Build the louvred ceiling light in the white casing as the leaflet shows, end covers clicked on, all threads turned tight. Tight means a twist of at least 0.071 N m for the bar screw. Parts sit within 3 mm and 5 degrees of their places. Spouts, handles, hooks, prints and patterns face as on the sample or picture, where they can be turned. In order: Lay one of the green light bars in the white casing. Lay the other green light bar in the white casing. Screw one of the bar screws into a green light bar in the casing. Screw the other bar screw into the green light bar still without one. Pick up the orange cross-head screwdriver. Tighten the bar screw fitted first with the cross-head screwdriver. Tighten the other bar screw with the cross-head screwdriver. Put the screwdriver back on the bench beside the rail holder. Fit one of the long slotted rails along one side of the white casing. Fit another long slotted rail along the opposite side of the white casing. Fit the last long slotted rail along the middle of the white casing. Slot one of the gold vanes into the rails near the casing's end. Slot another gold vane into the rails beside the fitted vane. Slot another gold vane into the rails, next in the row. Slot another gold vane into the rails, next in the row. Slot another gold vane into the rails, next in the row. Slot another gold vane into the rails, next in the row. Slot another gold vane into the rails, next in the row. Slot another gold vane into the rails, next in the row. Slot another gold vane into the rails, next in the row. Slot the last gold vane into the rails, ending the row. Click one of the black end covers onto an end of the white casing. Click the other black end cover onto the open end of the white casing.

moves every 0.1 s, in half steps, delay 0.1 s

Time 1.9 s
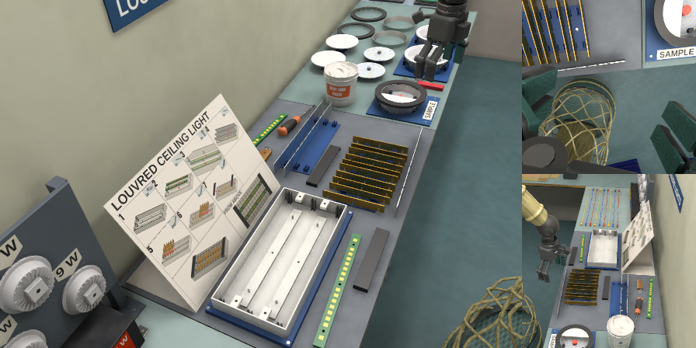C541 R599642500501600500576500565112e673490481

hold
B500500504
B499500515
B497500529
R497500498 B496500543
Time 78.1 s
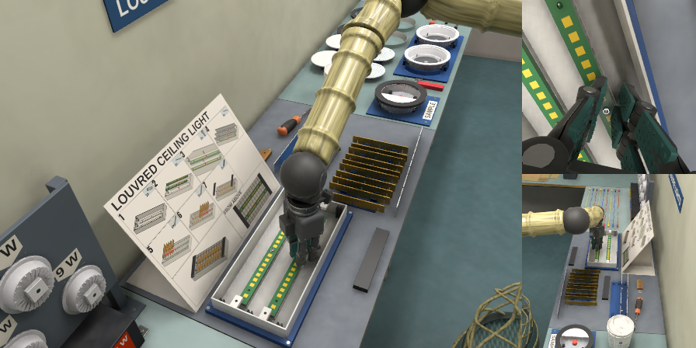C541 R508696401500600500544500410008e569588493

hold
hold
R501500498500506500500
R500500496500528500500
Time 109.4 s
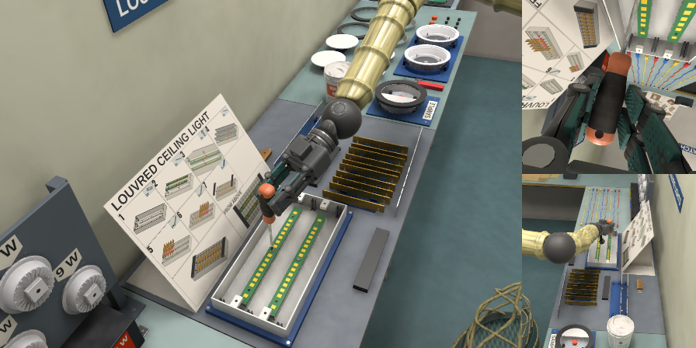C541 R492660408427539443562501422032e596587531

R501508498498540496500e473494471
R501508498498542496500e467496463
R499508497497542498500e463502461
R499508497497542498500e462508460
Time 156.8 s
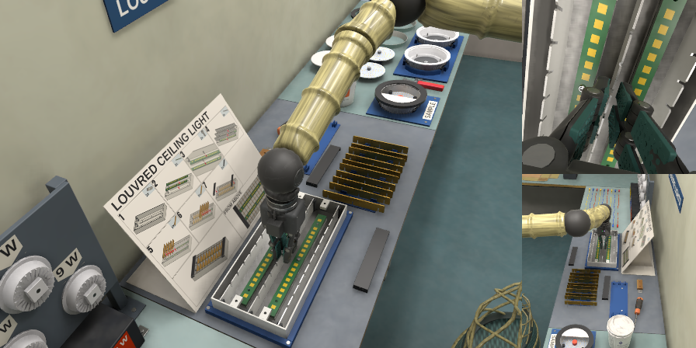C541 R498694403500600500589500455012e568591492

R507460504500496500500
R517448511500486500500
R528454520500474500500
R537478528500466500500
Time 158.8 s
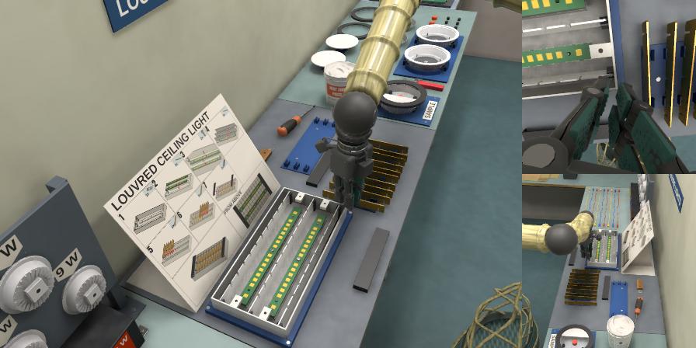C541 R539683434500600499569501572012e597582531

R543502529500462500503
R541500528500464500500e537504532
R534498526501470498496e529506525
R523500516501480498500
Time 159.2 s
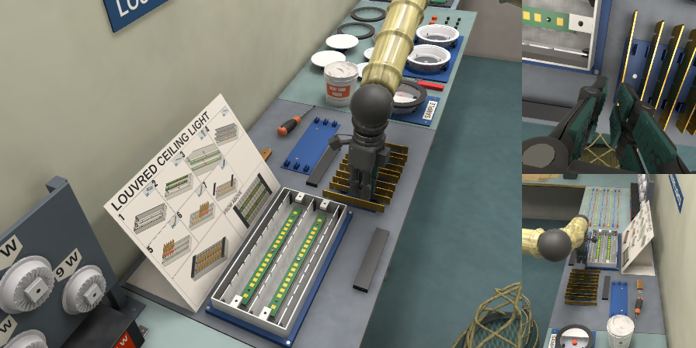C541 R547684439500600499550501587015e605583538

R512500507500488500500
R505500503
hold
hold
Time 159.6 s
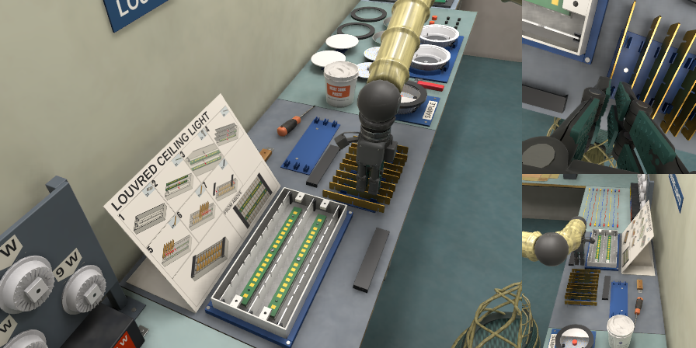C541 R550683441500600499543501590010e607583539

hold
hold
hold
R498514499
R497530498
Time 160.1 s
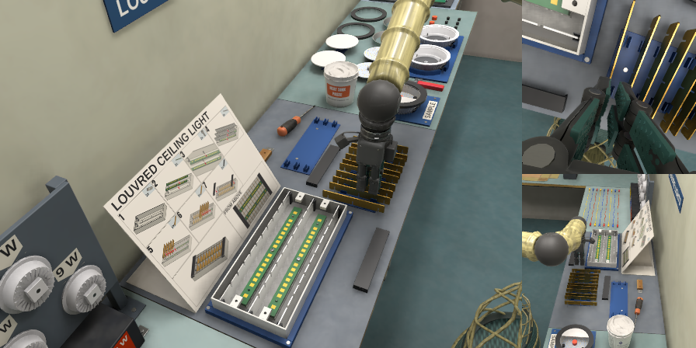C541 R549686441500600499543501590010e606583539

R498546496
R499552497503498499500
R501546498
R501532498500500500500
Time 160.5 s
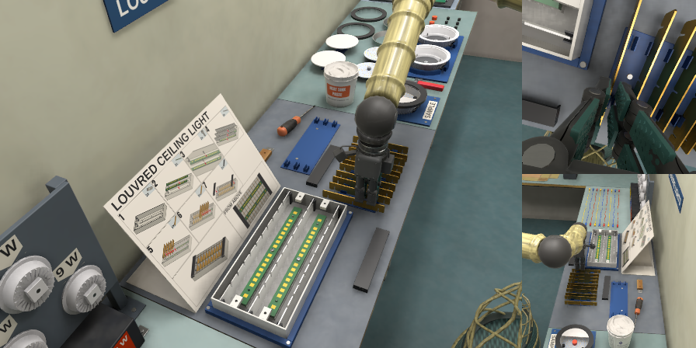C541 R549696440501600500542499591010e603588537

R500516500
hold
R498500499
R499500497500500500490
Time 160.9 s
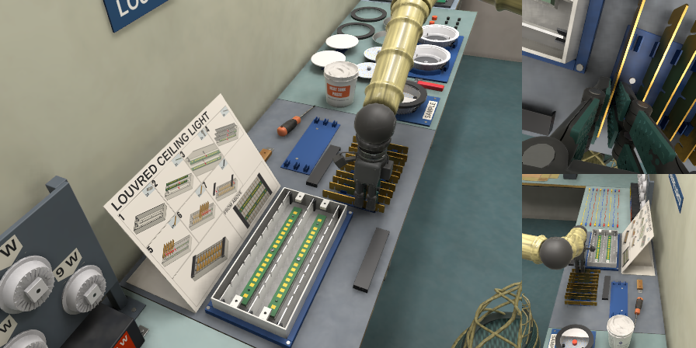C541 R549697441500600500543500590010e602589537

hold
R500500500
hold
R500496500
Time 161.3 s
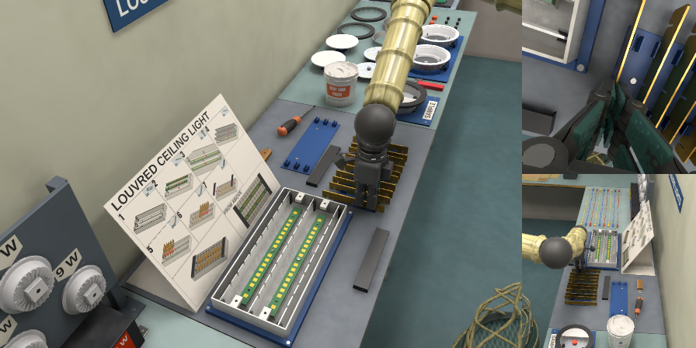C541 R549697440501600500543500590001e602589537

R500484500
R500468500e508488505
R501444498e513474506
R499428494e512464503
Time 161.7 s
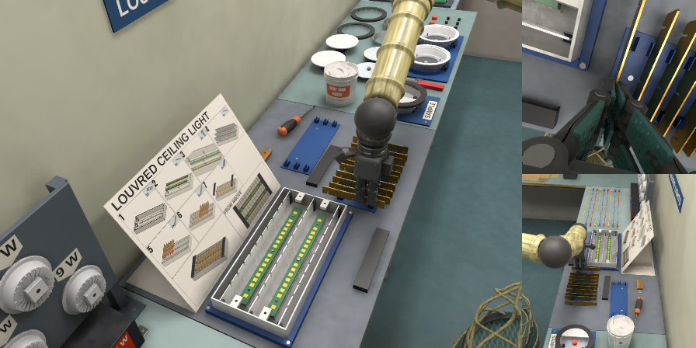C541 R549688441500600500543500590001e604586538

R479436473
R457456448500500500500
R439480427
R432494420
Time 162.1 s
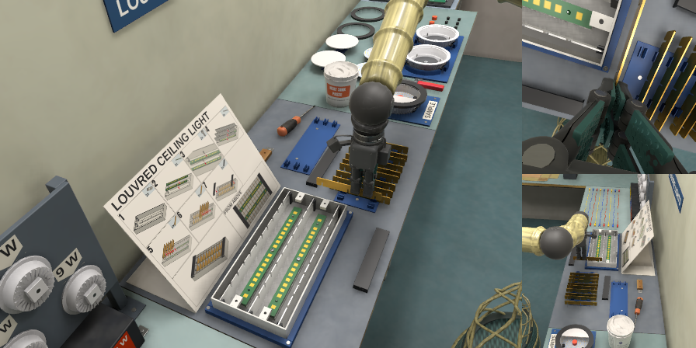C541 R539680428501600500543500590001e597581530

R433500418
R430500419499502502500e435512427
R431500417e437518423
R431502417
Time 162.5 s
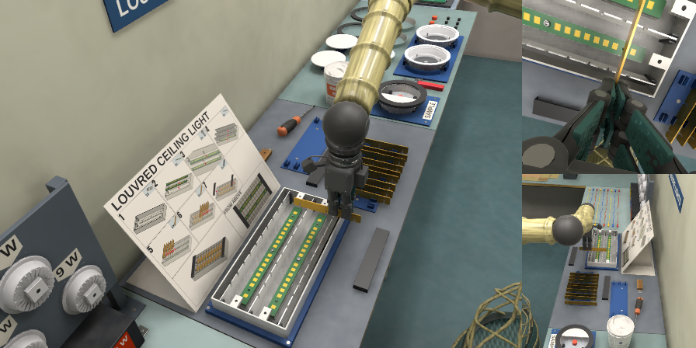C541 R526680413501600500544500590001e582583513

R430500416
R430500416
R430500416
R431500417501502503500
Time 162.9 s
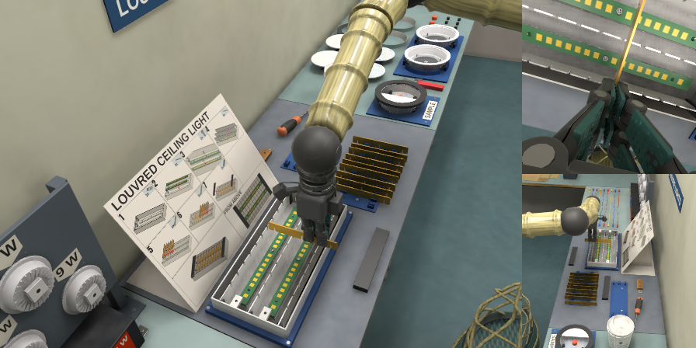C541 R509680392501600500544500590001e570585494

R431500417
R430500419
R433504423
R441508433
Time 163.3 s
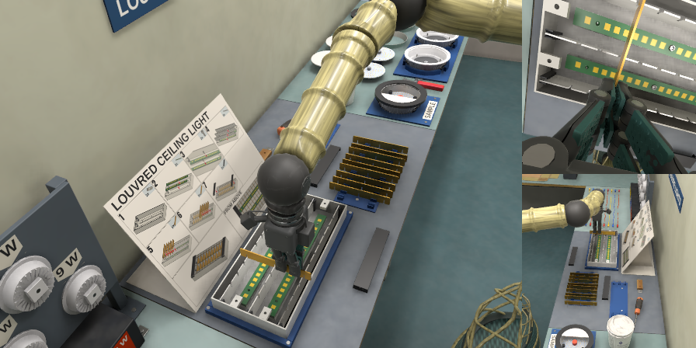C541 R496680377501600500545499590001e561590473

R460514454
R480522478
R493518493
hold
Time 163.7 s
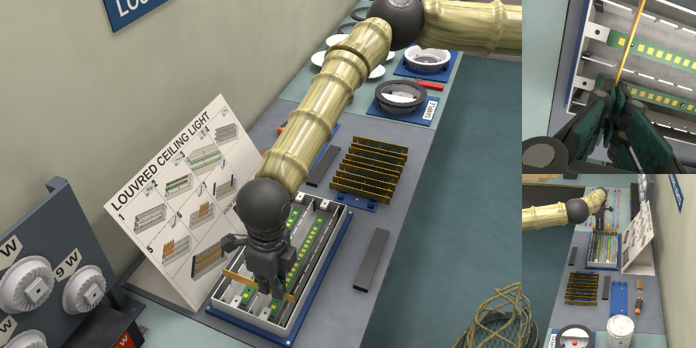C541 R490684370500600500545500590001e559593465

hold
hold
hold
R501500503
R500500504
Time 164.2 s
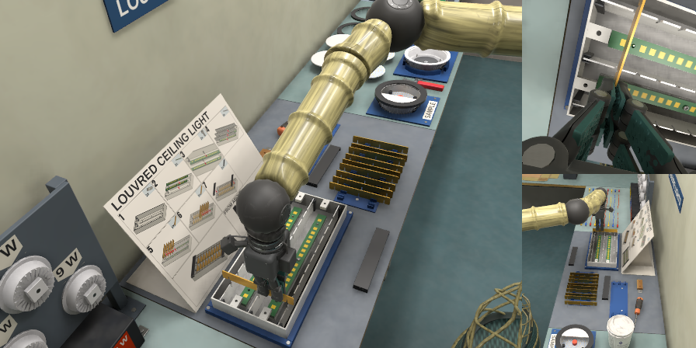C541 R490684370500600500544500590001e559593465

hold
hold
hold
R501510498
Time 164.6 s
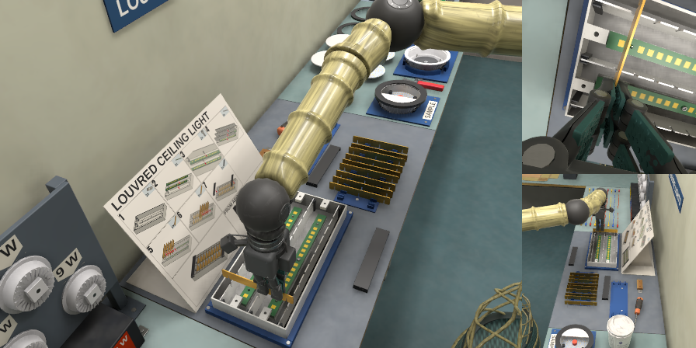C541 R490684371500600500545500590001e559593465

R501522498
R500530500
R500532500
R502532501
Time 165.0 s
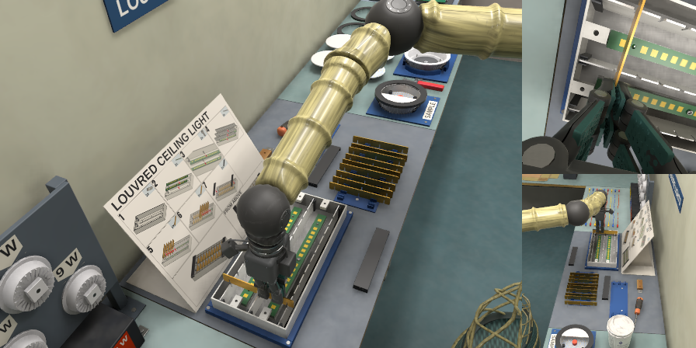C541 R491689370499600501544500590001e559596464

R499534502
R499528502
R499522502
R500520500
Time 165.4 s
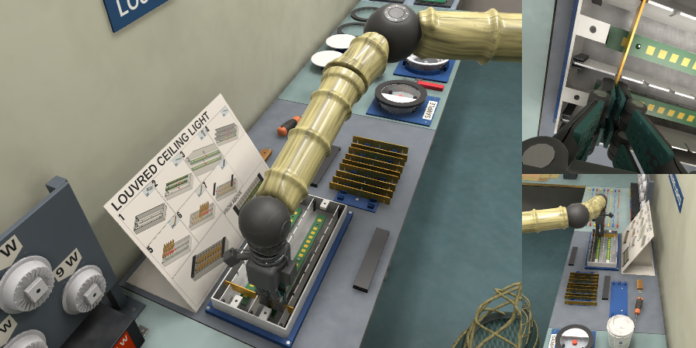C541 R491694371501600499544500590001e558600464

hold
hold
R500512500
R498506499501500503510
R498504499
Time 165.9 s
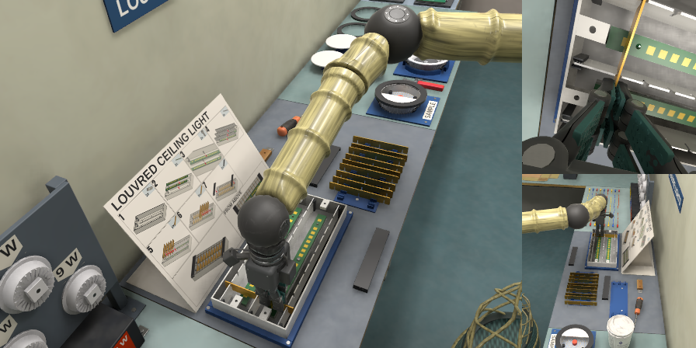C541 R491694371501600499544500590001e558600464

R500502500
R500490500
R502474501502502501503
R512452515
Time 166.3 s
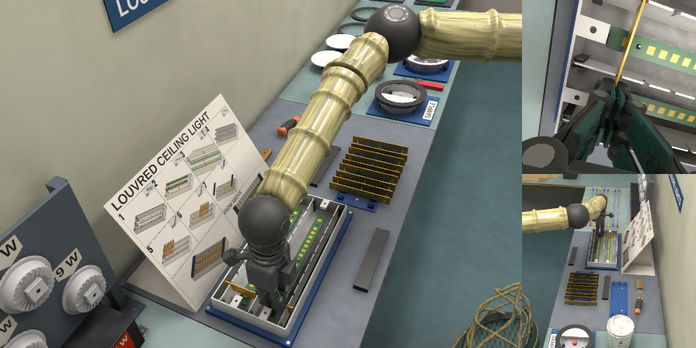C541 R490692370501600499545500590001e558598465

R527444533502500501505
R545462556
R560488570500500500503
R566500579
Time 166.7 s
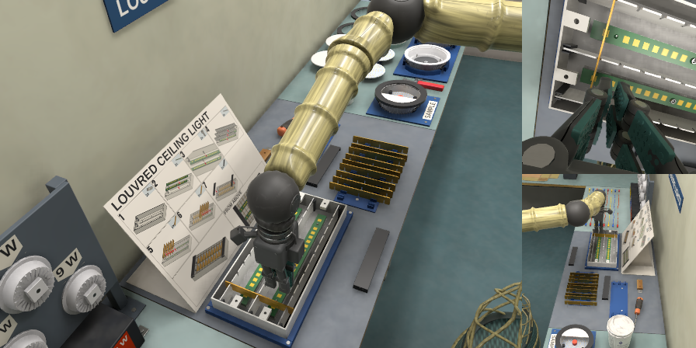C541 R498683379500600500545500589007e563590478

R569500583
R569500583
R570500584e546490592
R570502584
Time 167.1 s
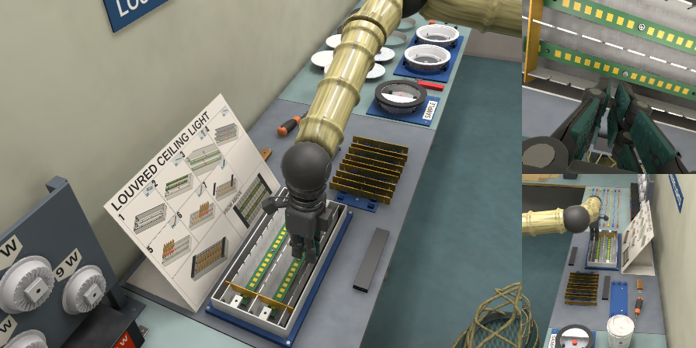C541 R514683399499600500545500589009e572586499

R569502583501500498503
R570500581501500498503
R570500581499500497503
R569500583
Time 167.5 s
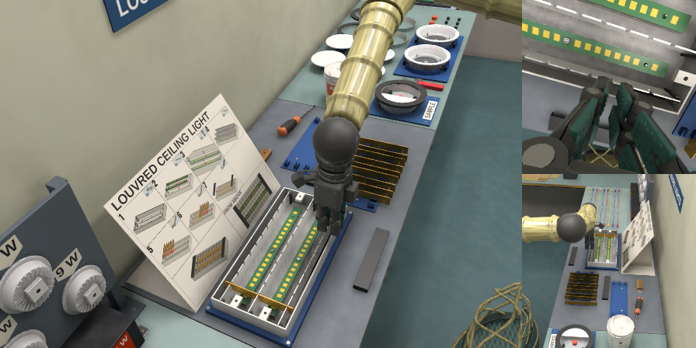C541 R529683417499600500545501589012e584583517

R567500582501500498496e566498576
R568500580
R568502580
R566502579
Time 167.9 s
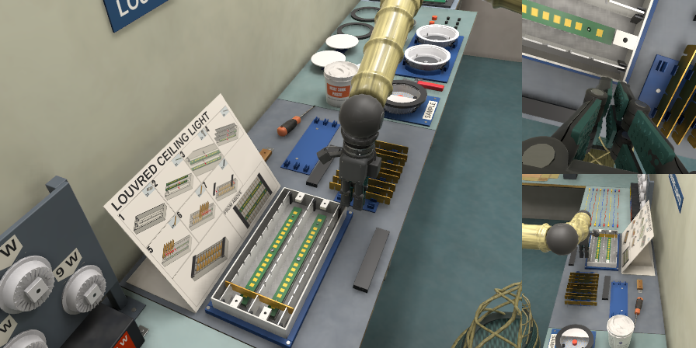C541 R542683433499600500545500589007e600582533

R560500570501500498503
R544500554
R527500533
R512500515
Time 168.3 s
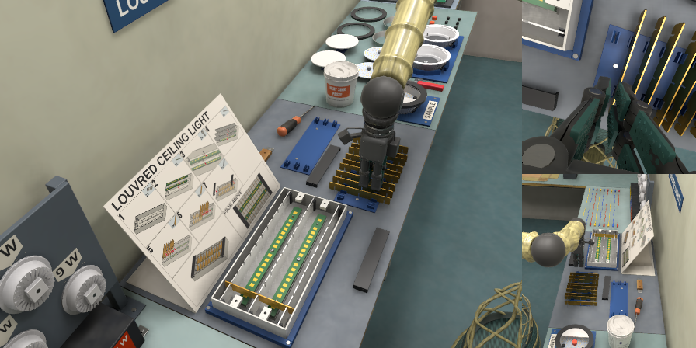C541 R554683447500600500545500589010e612581543

hold
R500500500500500500500
hold
R501502498
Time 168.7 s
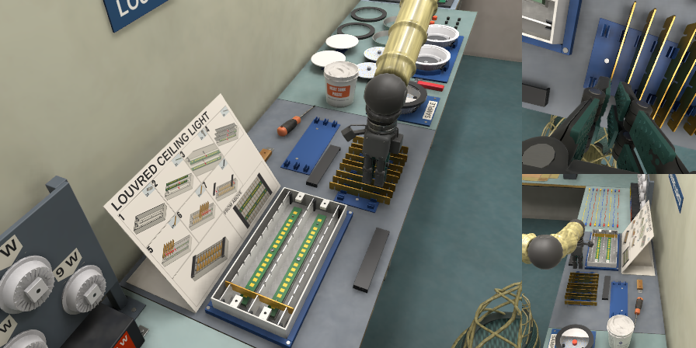C541 R554683448500600500545500589010e613581544

R501514498e497512501
R498530499e490522496
R497546498500498500500e486528496
R498552499e486530496
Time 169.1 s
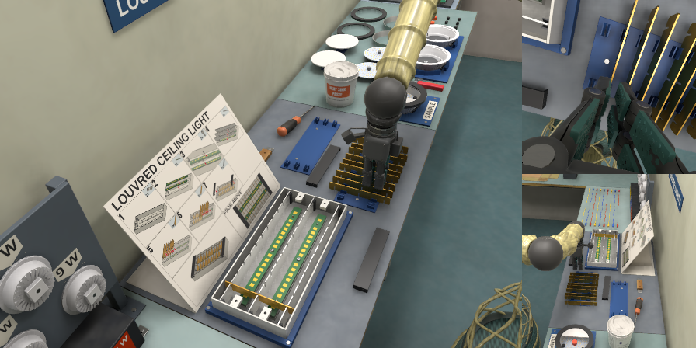C541 R554688448500600500545500589010e611585543

R498546499e491526499
R500532500
R500516500
hold
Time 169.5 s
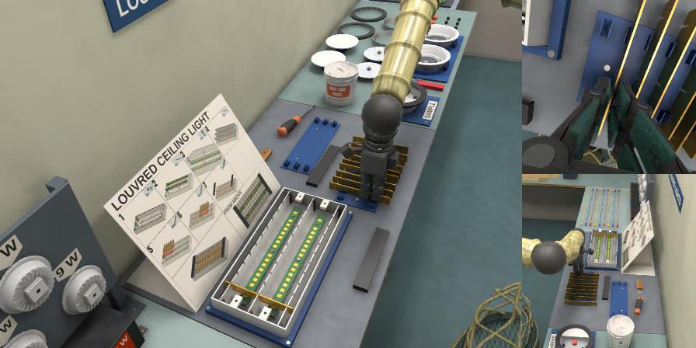C541 R554697448500600500544500590010e610589543

R501500498
R501500498500500500490
R502500501
hold
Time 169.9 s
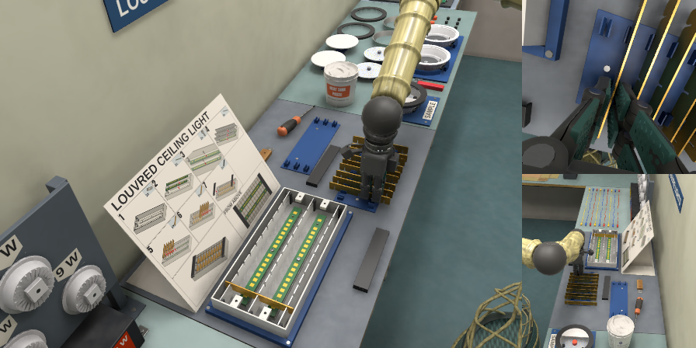C541 R554697448500600500544500590003e610589543

hold
R501496498
R501484498
R500468500
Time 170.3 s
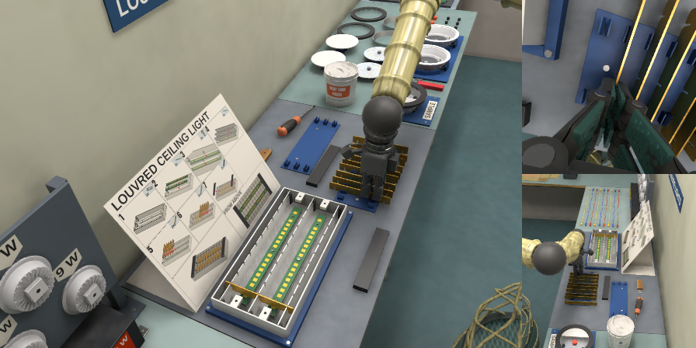C541 R554696447500600500544500590001e610588543

R500444500
R496426495
R476436471e484468483
R454456445e450484459
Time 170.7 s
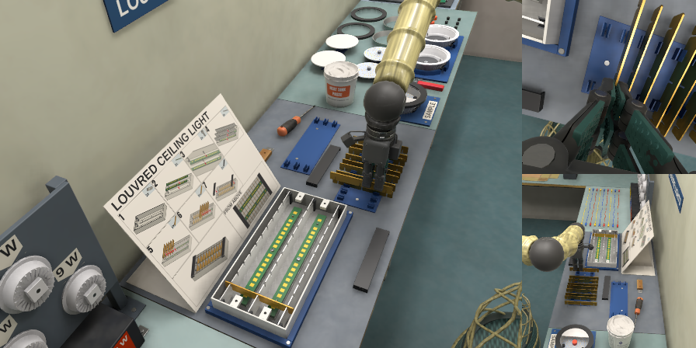C541 R553684447499600500544501590001e611581542

R437482428
R430494419
R431500417
R430500419
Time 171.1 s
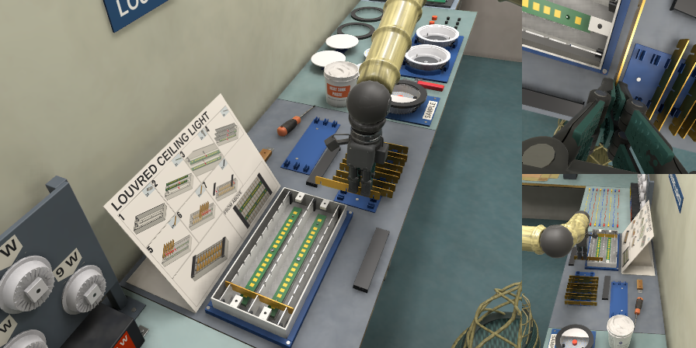C541 R540680431501600500544500590001e594580527

R429500418e432514424
R427498417
R428500415
R428500415
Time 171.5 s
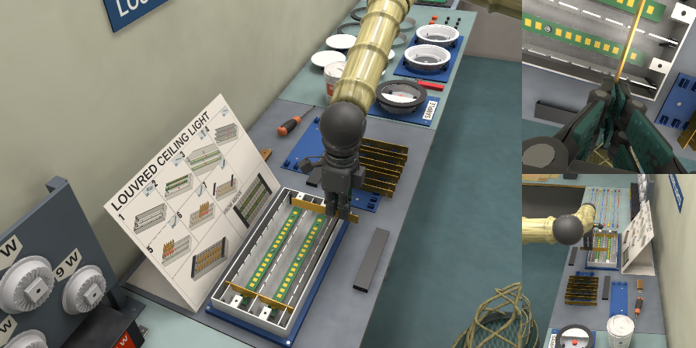C541 R522680411501600500544500590001e579582510

R430500416
R429500418
R429500418
R430500419
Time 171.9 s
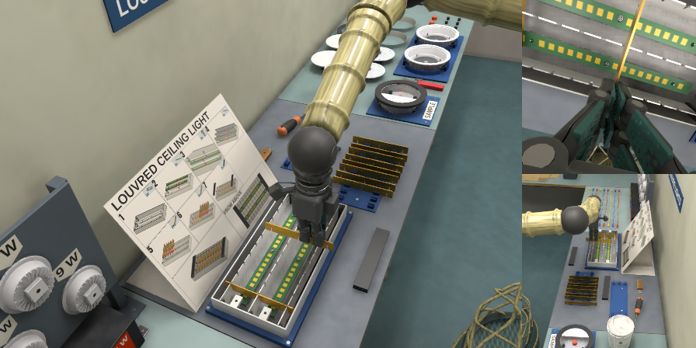C541 R509680395501600500544500590001e568586490

R433502423501502503500
R437506430
R457516455
R479524480499500502500
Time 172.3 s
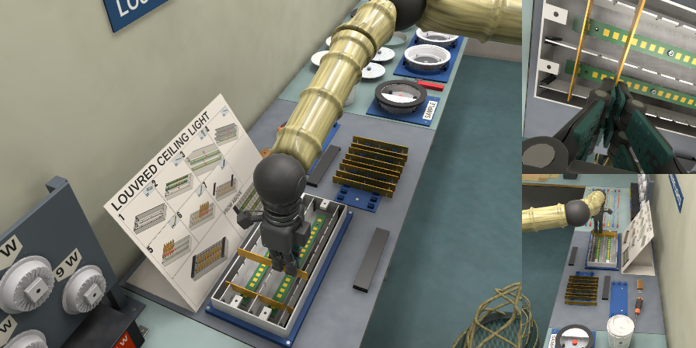C541 R495681378501600500545499589001e561590473

R494518494
R498506499
hold
hold
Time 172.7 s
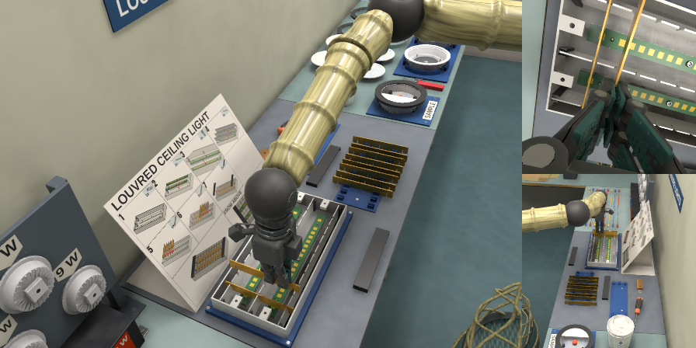C541 R493684377500600500545500589001e561591472

R500512500
R501524503
R500530500
R500528500
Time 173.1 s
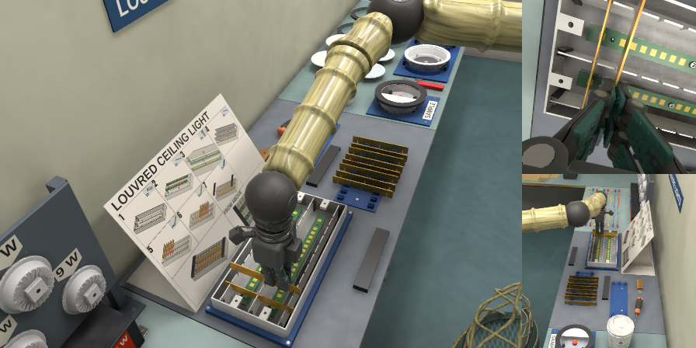C541 R494687377500600500545500589001e560594471

R500528500
R500528500
R500530500
R500526500
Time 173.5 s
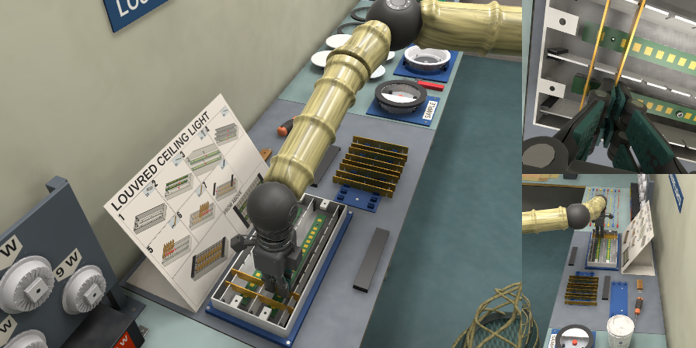C541 R493693377500600500545500589001e560597471

R500518500
hold
hold
R500512500
R501506498500500500510
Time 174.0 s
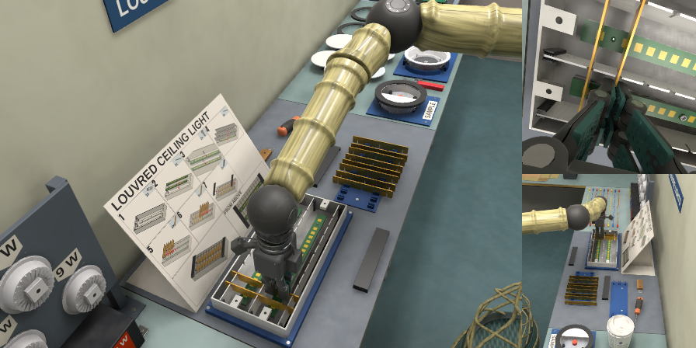C541 R493694377500600500545500589001e560597471

R501504498500500500503
R500502500
R500484500
R502468504
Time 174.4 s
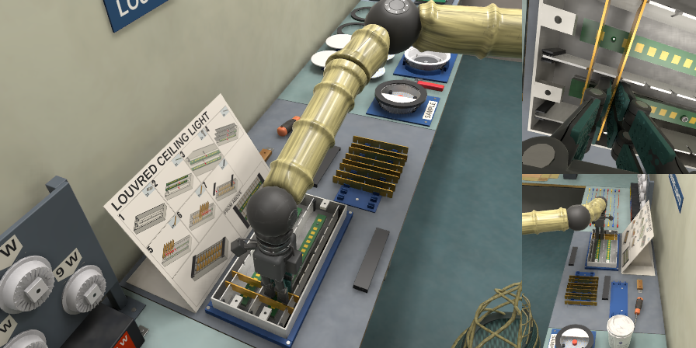C541 R493693377500600500545500589008e560597471

R512452515
R526446530
R544462554
R560488570
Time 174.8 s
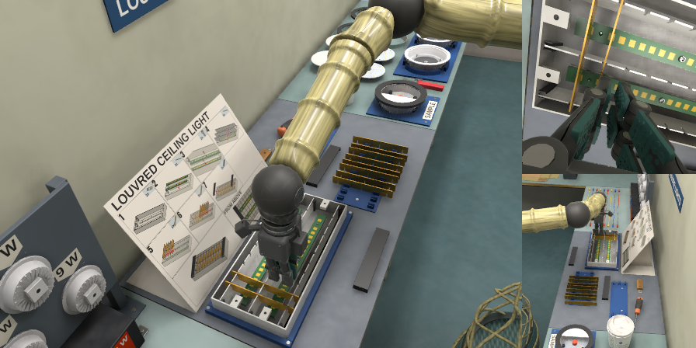C541 R499684383500600500545500589008e563589480

R566500579
R568500580
R568500580e546490590
R569502583e548494586
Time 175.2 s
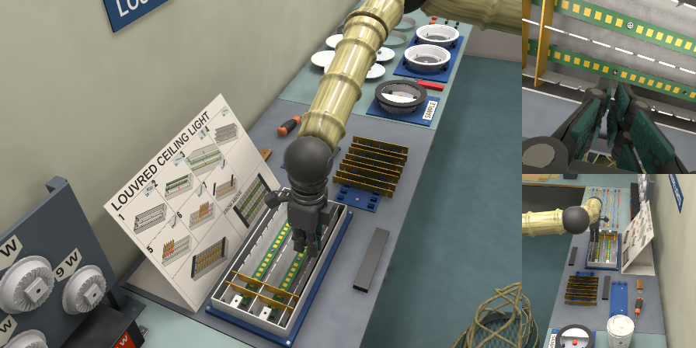C541 R513683401499600499545501589008e573586499

R569502585
R568502584
R568500580
R568502580
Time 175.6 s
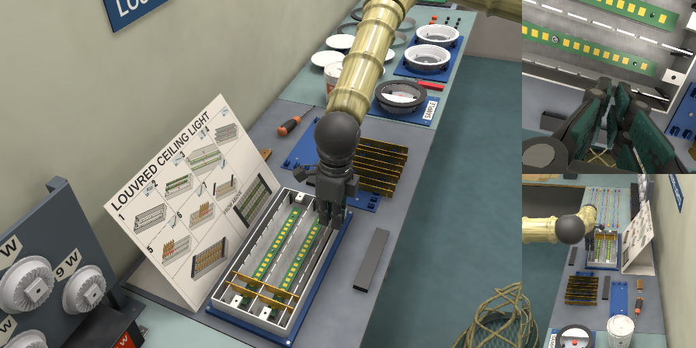C541 R530683421499600499545501589008e585583518

R567500582
R569502583e573496576
R570502581e575504573
R568500580
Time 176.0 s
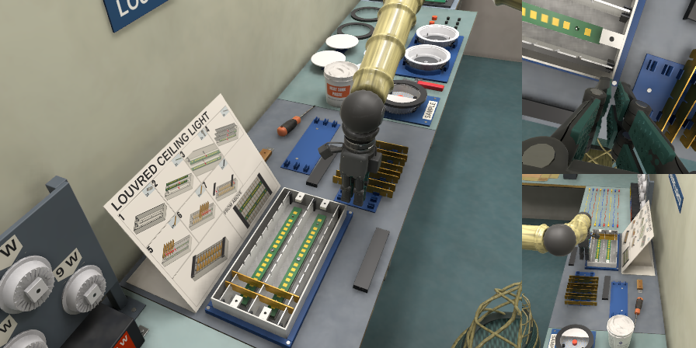C541 R543684437499600499545501589008e601582534

R563500577
R557500571
R543500552
R527502533
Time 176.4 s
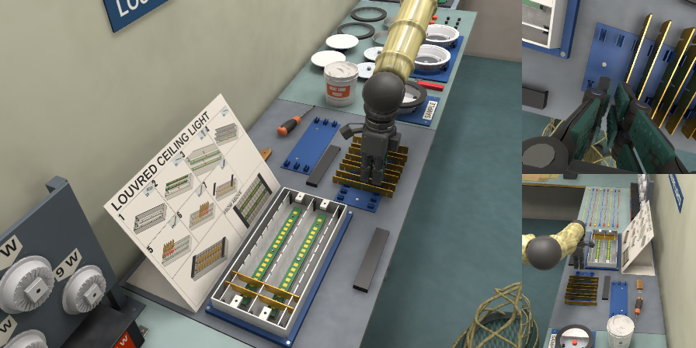C541 R555684452499600499545501589008e617581546

R512500515
hold
hold
hold
hold
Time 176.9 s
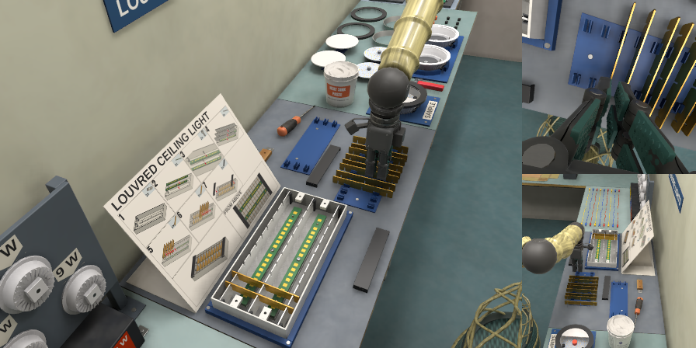C541 R557684454500600500545500589008e619581548

R499500497
R499500494
hold
R499500497
hold
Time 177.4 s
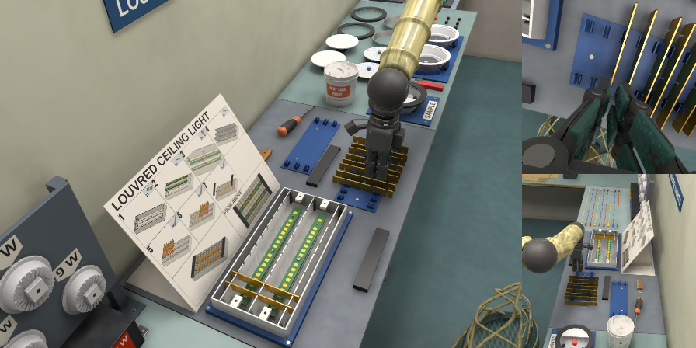C541 R557684453500600500545500589008e618581547

hold
R500514500
R500530500e494522501
R500546500e492530502
R501552503e489530498
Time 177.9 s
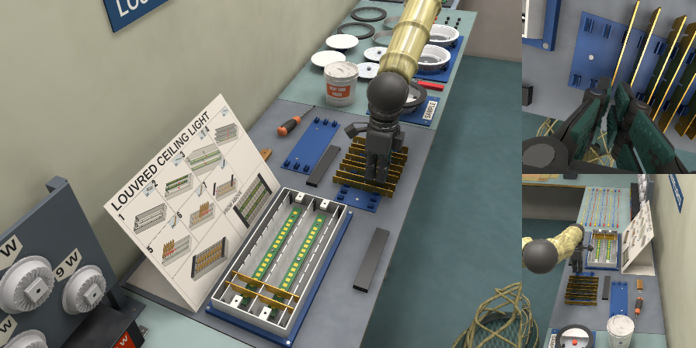C541 R557688453500600500545500589008e617585547

R502546501e491524499
R501532498
R501516498
R500504500
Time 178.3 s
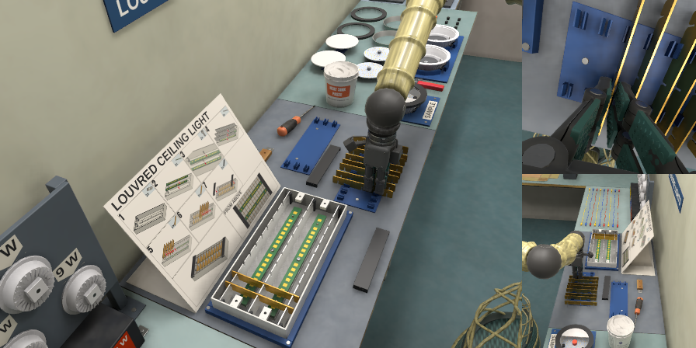C541 R557697453500600500545500589008e615589546

R500500500500502500492
hold
R500500500500500500500
hold
